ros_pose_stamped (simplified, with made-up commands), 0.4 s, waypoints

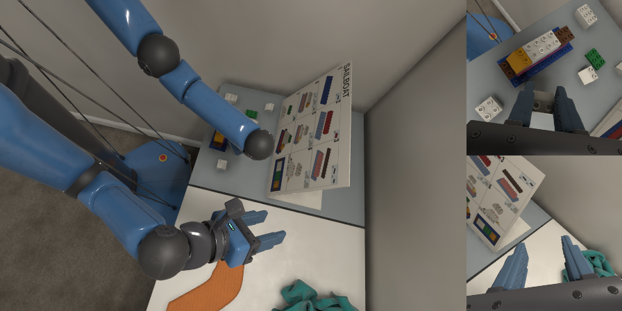R 491 -373 1027, 86 13 -50, 39 -78 48, 50. L 473 -63 843, -12 54 -84, 92 37 11, 31. Base. Camera 387 -413 1512, 9 40 -91, 99 -11 5
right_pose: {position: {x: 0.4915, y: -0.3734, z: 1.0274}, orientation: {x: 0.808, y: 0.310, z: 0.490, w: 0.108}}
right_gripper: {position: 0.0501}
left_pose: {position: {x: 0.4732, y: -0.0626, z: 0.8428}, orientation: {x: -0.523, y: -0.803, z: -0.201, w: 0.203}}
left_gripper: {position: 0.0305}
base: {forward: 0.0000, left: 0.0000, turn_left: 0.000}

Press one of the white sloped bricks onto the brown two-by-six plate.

left_pose: {position: {x: 0.4861, y: -0.0169, z: 0.8551}, orientation: {x: -0.664, y: -0.662, z: -0.306, w: 0.165}}
left_gripper: {position: 0.0000}
base: {forward: -0.0001, left: 0.0000, turn_left: 0.000}
